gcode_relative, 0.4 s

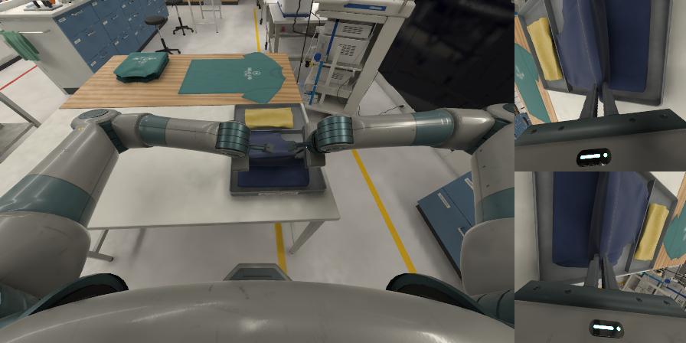R 559 -157 920, 51 8 -86, 86 5 51, 7. L 552 47 914, 52 -3 -85, -85 -4 -52, 11. Base. Head 0 54. Camera 128 -1 1415, 58 0 -82, 0 -100 0

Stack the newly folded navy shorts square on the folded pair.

T1 G91 G1 X-32.9 Y-1.9 Z-26.8 A-0.1 B4.3 C0.0 S4.2
T2 G91 G1 X-29.5 Y-2.2 Z-23.9 A-0.1 B4.5 C-0.1 S6.3
